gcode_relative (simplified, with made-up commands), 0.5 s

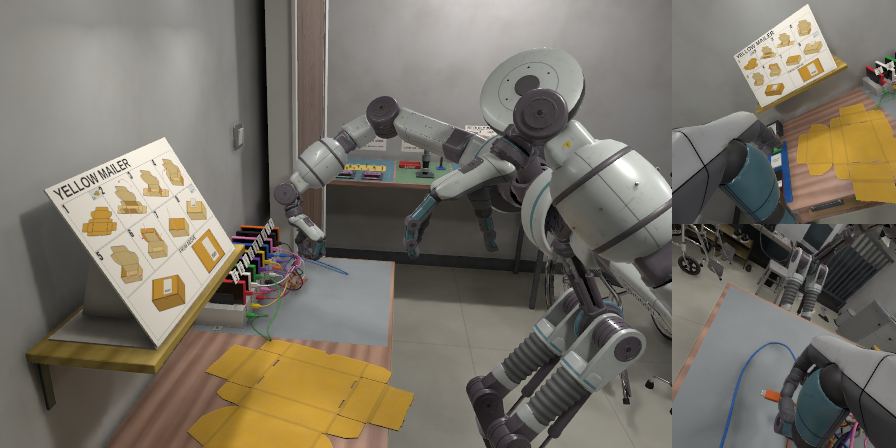R 670 -445 51, 12 0 -99, -81 58 -10, 0, tips 25 49 133, 28 65 135, 9 55 78. L 458 449 479, 0 0 -100, -100 0 0, 119, tips 21 14 152, 30 -130 154, 6 -130 154. Base. Camera 746 1272 825, -9 -93 -35, -100 9 2

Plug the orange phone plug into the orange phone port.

T1 G91 G1 X-4.4 Y-8.5 Z27.9 A-3.0 B-16.9 C9.0 S0.0
T1 M100 (thumb) 0.6 2.0 -1.0
T1 M100 (index) 0.3 -1.9 -1.2
T1 M100 (middle) 0.0 0.5 -1.0
